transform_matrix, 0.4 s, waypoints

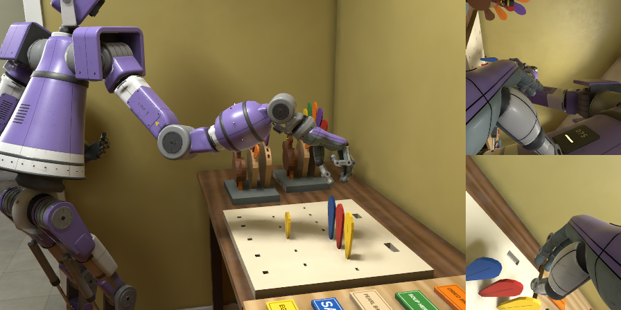R 197 -808 204, -18 -34 -92, 74 -67 10, 18, tips 15 30 124, 24 63 125, 6 63 125, -10 40 66. L 104 34 236, -57 -44 70, -57 82 5, 96, tips 15 12 123, 21 -106 124, 4 -106 125, -13 -107 122. Base. Camera -870 -1258 583, 78 56 -27, 58 -82 -3
right matrix: 0.652 0.737 -0.179 0.197 0.661 -0.668 -0.343 -0.808 -0.372 0.105 -0.922 0.204; gripper: 0.018; thumb: 0.015 0.030 0.124; index: 0.024 0.063 0.125; middle: 0.006 0.063 0.125; ring: -0.010 0.040 0.066
left matrix: 0.589 -0.574 -0.568 0.104 0.373 0.817 -0.439 0.034 0.717 0.047 0.696 0.236; gripper: 0.096; thumb: 0.015 0.012 0.123; index: 0.021 -0.106 0.124; middle: 0.004 -0.106 0.125; ring: -0.013 -0.107 0.122
base: 0.000 0.000 0.000

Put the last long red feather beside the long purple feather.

right matrix: 0.646 0.739 -0.193 0.186 0.650 -0.665 -0.368 -0.822 -0.400 0.112 -0.910 0.182; gripper: 0.019; thumb: 0.014 0.030 0.124; ring: -0.010 0.041 0.065
left matrix: 0.590 -0.574 -0.568 0.104 0.373 0.818 -0.438 0.034 0.716 0.046 0.696 0.236
